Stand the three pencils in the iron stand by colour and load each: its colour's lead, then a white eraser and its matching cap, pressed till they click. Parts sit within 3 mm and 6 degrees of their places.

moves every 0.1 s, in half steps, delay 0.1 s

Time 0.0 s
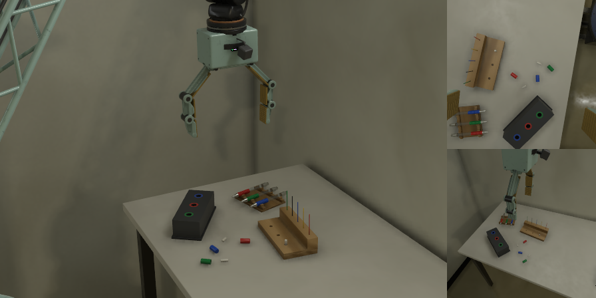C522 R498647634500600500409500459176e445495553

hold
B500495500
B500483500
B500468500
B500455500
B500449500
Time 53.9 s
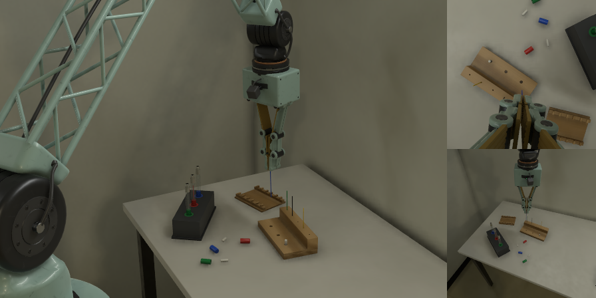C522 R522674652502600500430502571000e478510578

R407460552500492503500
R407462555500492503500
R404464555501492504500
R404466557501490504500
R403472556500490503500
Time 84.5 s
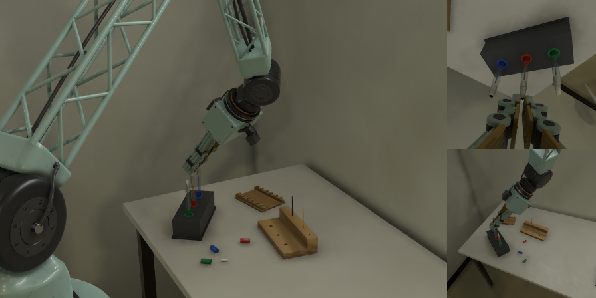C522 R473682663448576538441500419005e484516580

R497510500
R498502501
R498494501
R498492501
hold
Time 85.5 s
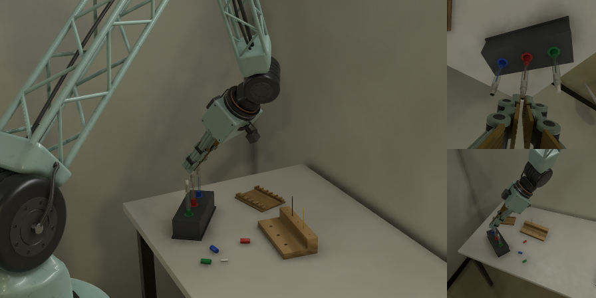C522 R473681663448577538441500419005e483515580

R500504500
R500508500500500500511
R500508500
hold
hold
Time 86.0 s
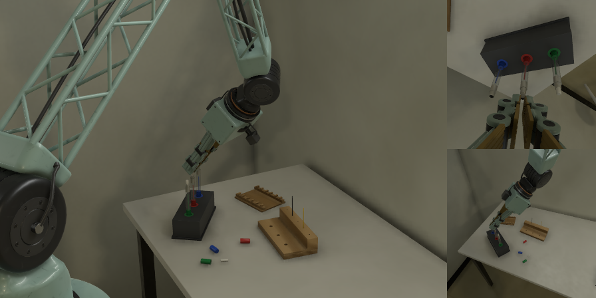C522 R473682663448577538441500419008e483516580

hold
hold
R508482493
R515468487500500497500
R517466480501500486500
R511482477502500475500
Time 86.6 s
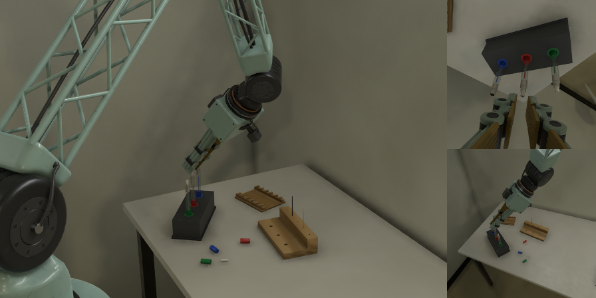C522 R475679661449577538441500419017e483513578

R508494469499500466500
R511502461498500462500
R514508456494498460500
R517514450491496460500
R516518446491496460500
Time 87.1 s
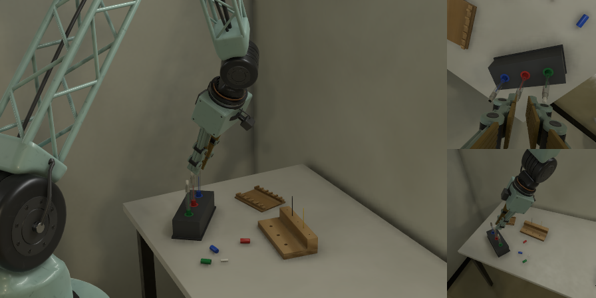C522 R478677653471588538444517419017e472501571

R515524444488496460500
R515530441486494459500
R517536443484492461500
R515542441483490462500
R515546441484490464500
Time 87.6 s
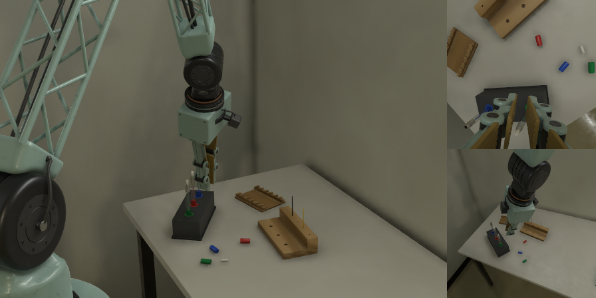C522 R483683639500595530456527415017e461495570

R512550441481490463500
R514552440481488463500
R511550443480486465500
R511548448480486465500
R510546454478486466500
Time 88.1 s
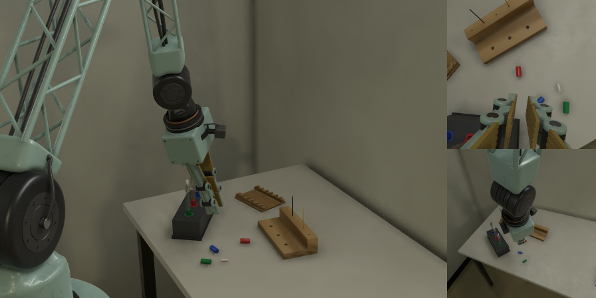C522 R487693626526595519474526407017e453500579

R510546460478486466500
R509542465479484467500
R506540468479484467500
R505538472478482469500
R503536479479482470500
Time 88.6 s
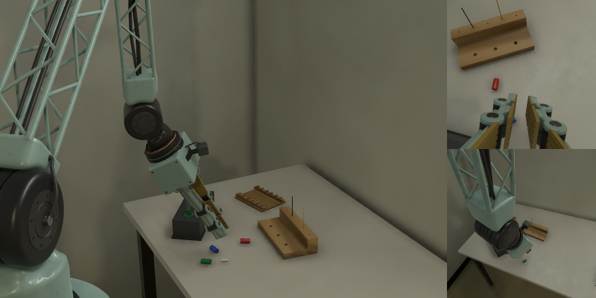C522 R490704616549587509493514401017e445513595

R503532482481484472500
R501528486485486473500
R499528493490490482500
R499528496
R499518498
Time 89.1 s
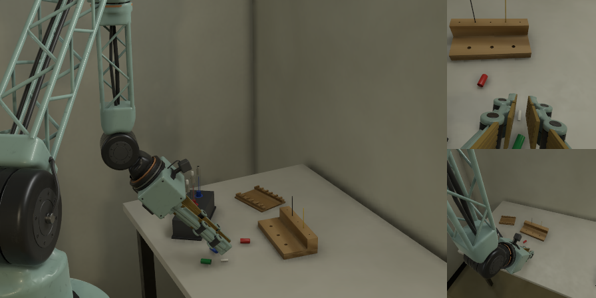C522 R490712612565576506508500400017e436529609

R500508500
hold
hold
R498510501501502502500
R500518503
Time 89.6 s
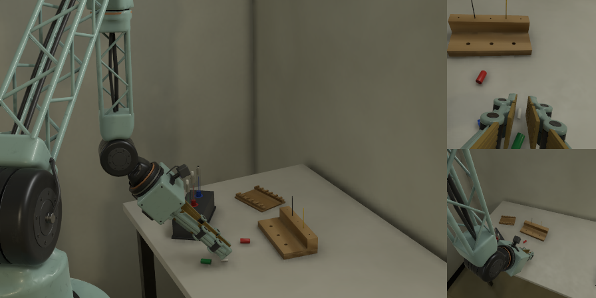C522 R491714612566575505509500400017e436532611

R501522502500502500500
R500516500
R500510500
hold
R500502500
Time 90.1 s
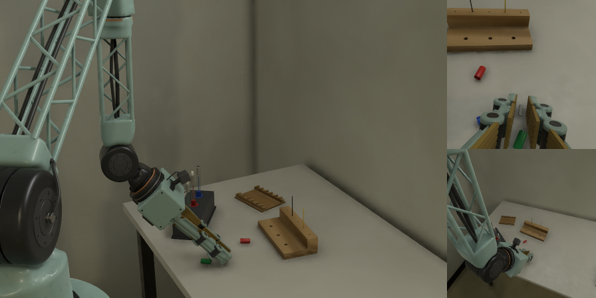C522 R490718612566575505507500400017e436536613

R500502500500500500483
hold
hold
hold
hold
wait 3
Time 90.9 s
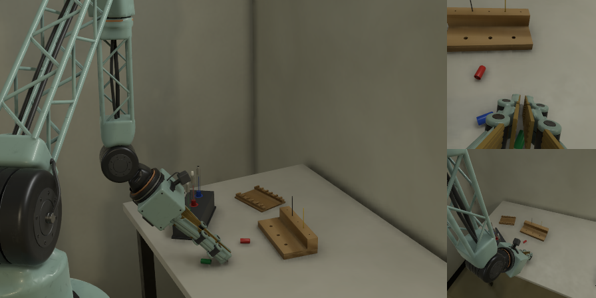C522 R491718612566575505507500400006e436537614

hold
hold
R500488500
R500478500500500503500
R500474506505506512500
R499480514511512522500
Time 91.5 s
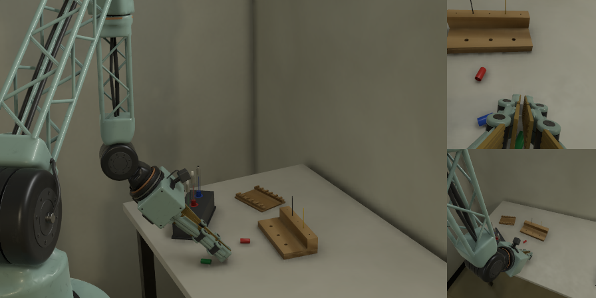C522 R490716612565576505507500400005e436534612

R500482521515514529500
R498478525516514534500
R498474531518514535500
R498470534518514535500
R496468538518514535500
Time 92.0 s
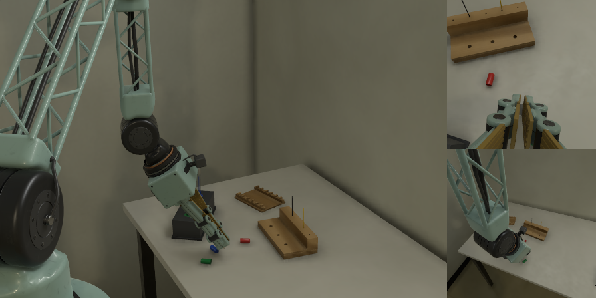C522 R490710618548587508494512401005e446519599

R496464544518512535500
R494458548519510537500
R495456552519510537500
R494456553517508538500
R493452565517506538500
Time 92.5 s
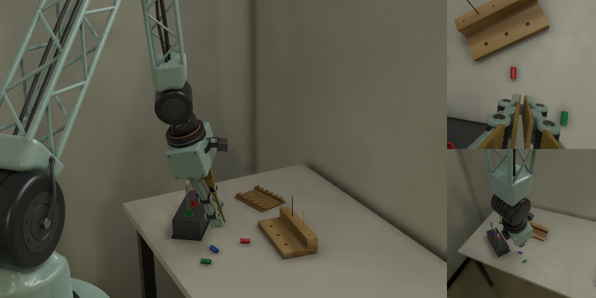C522 R488702628522596517477522405005e458507585

R493448568516506539500
R494444572516504539500
R495446573516500539500
R493450570514498541500
R492454573513496542500
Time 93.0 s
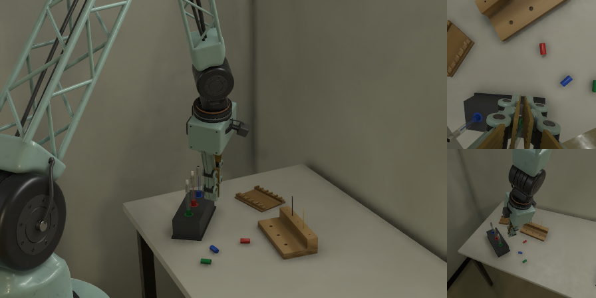C522 R486690644493596528465524409005e468502575

R493460570513494542500
R491466569510492542500
R491472566507490542500
R493480562504488541500
R493488556503488540500
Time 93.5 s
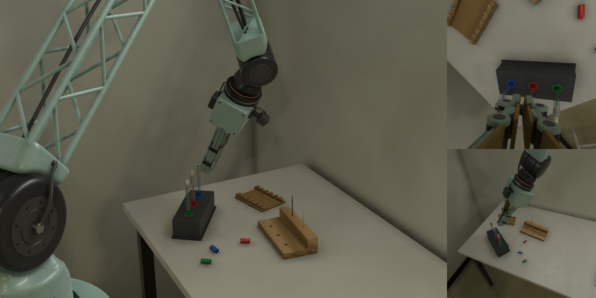C522 R484680661461587531463516408005e480511577

R494498551500486540500
R496506544499484538500
R498516534496484535500
R500522524497486530500
R499528514497492518500
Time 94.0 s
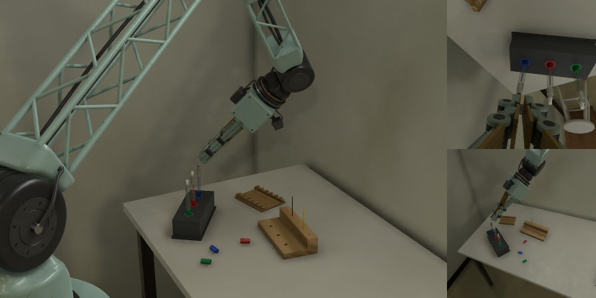C522 R483679673433571521473503404005e493534589

R498528504
R499518498
hold
R500500500
hold
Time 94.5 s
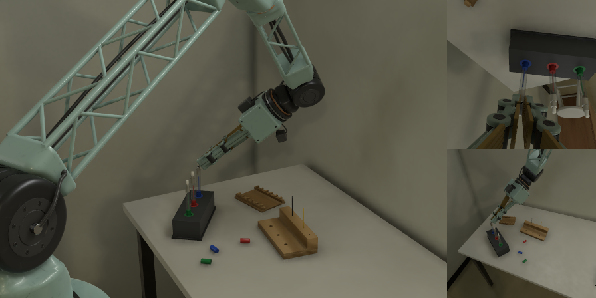C522 R483684675426565518477500403005e497544593

hold
hold
R501502502
R500504503
hold
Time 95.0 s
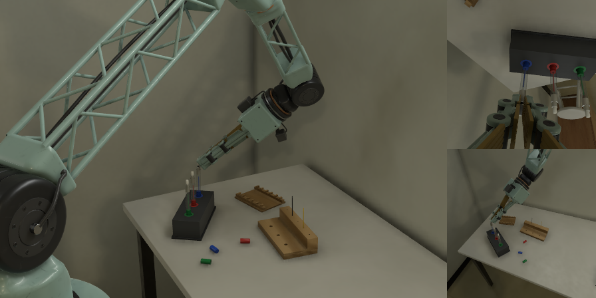C522 R483684675427566517477500403005e497544593

R498504501
R500506500502500499500
R500510500
hold
hold
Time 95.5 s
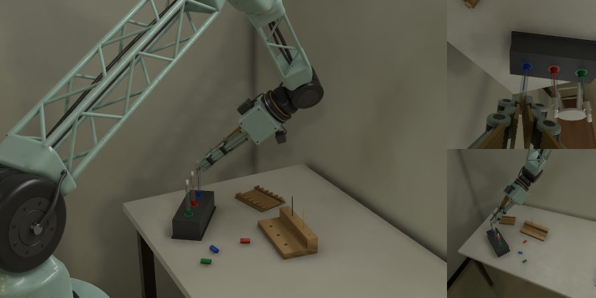C522 R482686675427566518477500403005e497545593

hold
hold
hold
hold
hold
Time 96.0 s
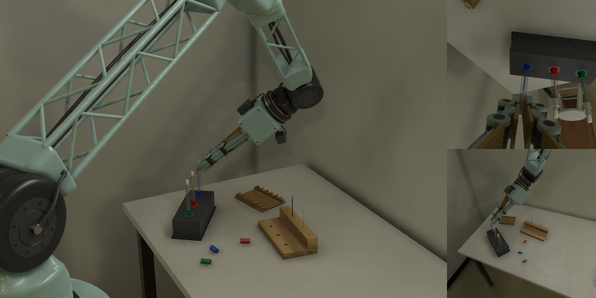C522 R482686675427566518477500403005e497545593

hold
hold
hold
R499506498
R496512498
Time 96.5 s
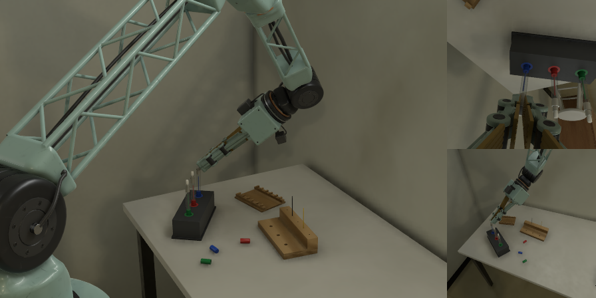C522 R482686675427566518477500403005e497545593

R494514500
R497514500
hold
R499510498
R499502498
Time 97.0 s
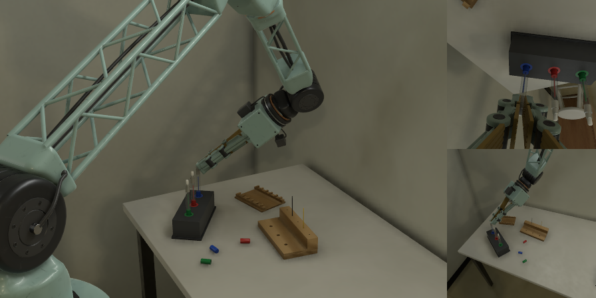C522 R482687675426565518477501403005e498547594

R497492500
R498490501
hold
hold
hold
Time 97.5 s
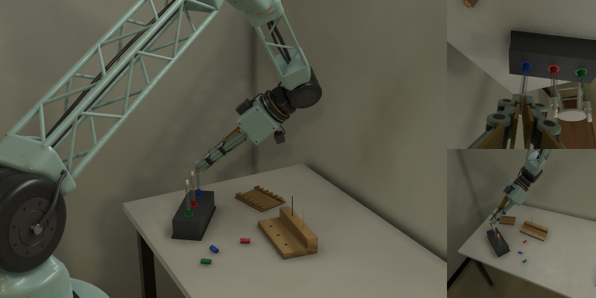C522 R482686675427566518477500403005e496544593

hold
R500504500
R500508500500500500511
hold
R500502500
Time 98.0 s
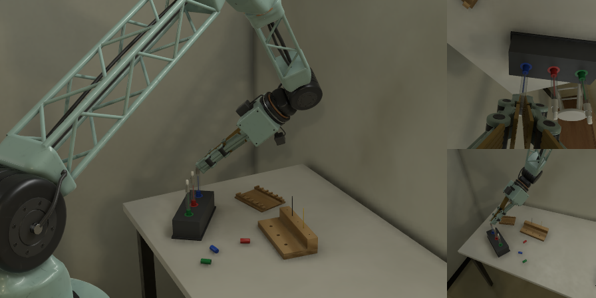C522 R482687675427566517477500403005e497545594

hold
hold
hold
hold
hold
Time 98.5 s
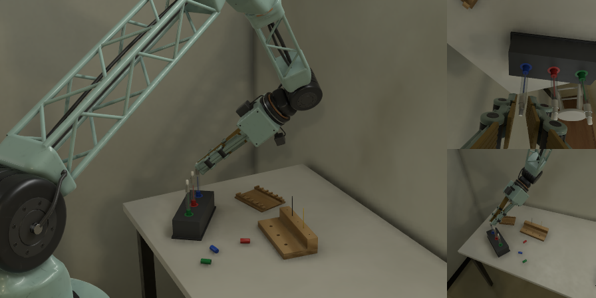C522 R482687675427566518477500403017e497545594

R509482498
R521468490
R536474466499496493500
R546498441498492486509
R549522425497492484500
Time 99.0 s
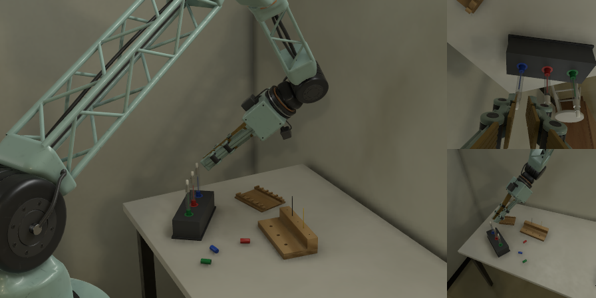C522 R487683671429568516478501402017e498542591

R548538421495492486500
R543550422495492486500
R542556423495492486500
R540558425495492486500
R537562427495492486500
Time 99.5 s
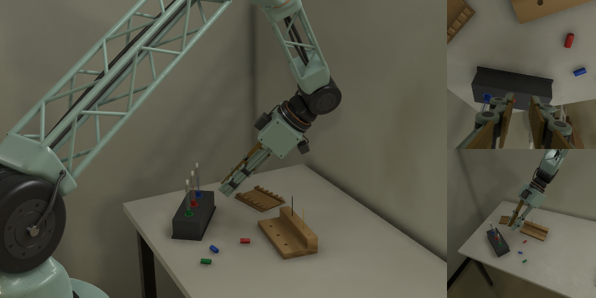C522 R498693651436576512484502401026e503538584

R536562429495490486500
R533560434494490484500
R527552449494492484500
R517542464495494486500
R508532482
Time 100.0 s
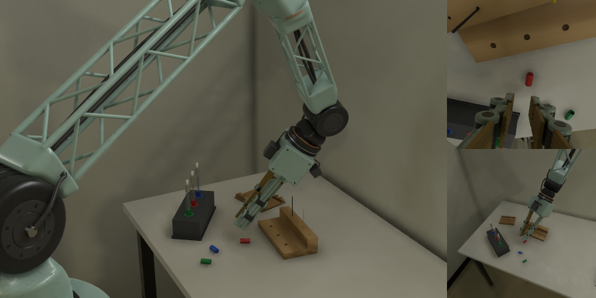C522 R507708635444583506490501400026e509540581

R502524493498496494500
R500514500
hold
hold
hold
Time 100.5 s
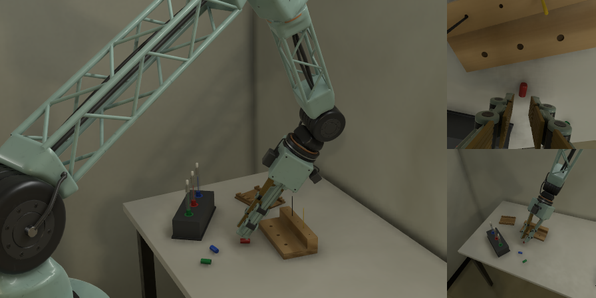C522 R507712634447585504492500400026e509542582

R500512500
R500524500
R500528500
R500522500
R500512500
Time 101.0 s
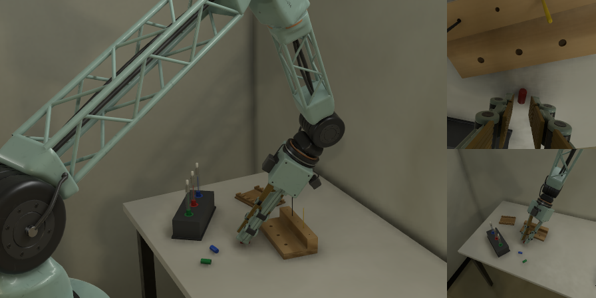C522 R507716634447585504492500400026e510545583

R500506500
R500502500
R500502500502502499474
R500500500
R500498500500500500500
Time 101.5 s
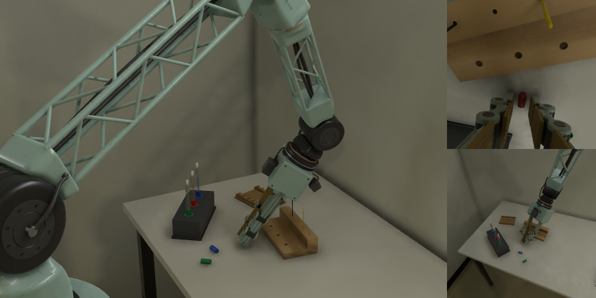C522 R507718634447585505492500400020e510546583

hold
hold
hold
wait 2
R500488500
R498478501502502499500
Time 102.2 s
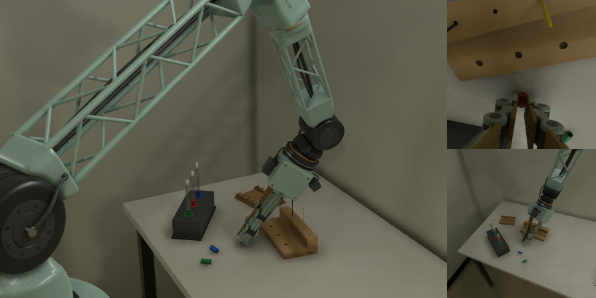C522 R507718634447585504492500400012e510546583

R493474504508508491500
R485476508515512484500
R479472510519516476500
R475464514519514470500
R469458516515510466500
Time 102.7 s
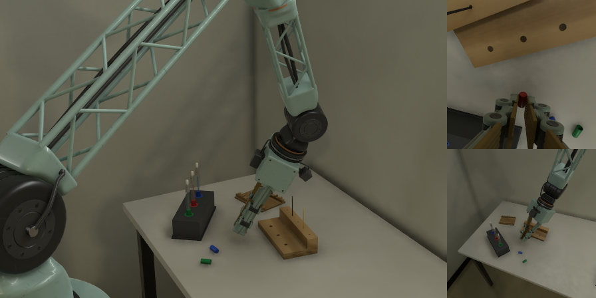C522 R504711636459589519483513402012e504533579

R466456519511506464500
R464454523507504462500
R463452524504500462500
R461452526501498462500
R461452526500496460500
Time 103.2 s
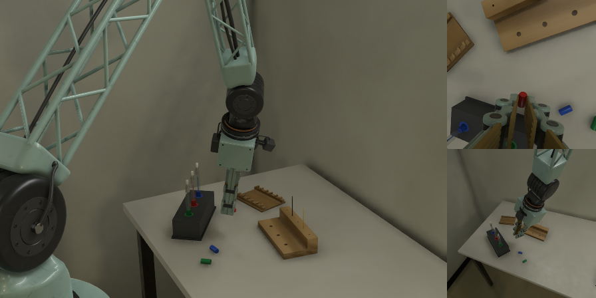C522 R495699641490595528486527405012e481512577

R460454530500496460500
R458456528500496460500
R460458527500496460500
R460458530501496459500
R460462530501496459500
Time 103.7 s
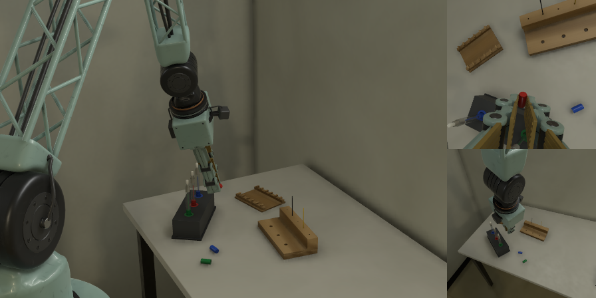C522 R486687648522593529500530404012e454500579

R461464531500496460500
R464468529497498460500
R464474529494500460500
R467480529491502460500
R470484529491504460500
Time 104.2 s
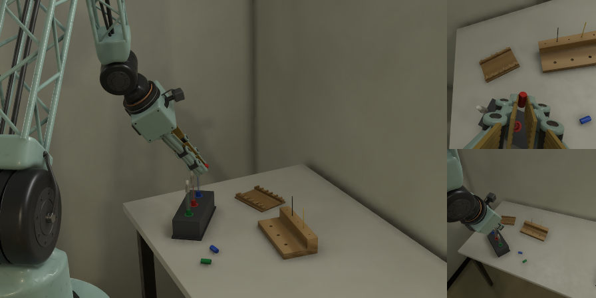C522 R476678655551581528512525404012e429500585

R471490525487506461500
R473498527487508461500
R476506524484510464500
R479512521485514465500
R485518519485516471500
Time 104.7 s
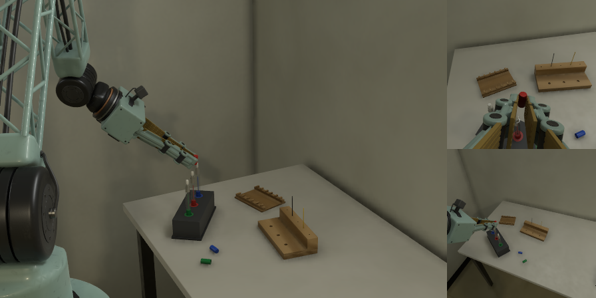C522 R469676660576564514511509401012e409512598

R488524516486514475500
R495528510491510484500
R497528505
R501518502
hold
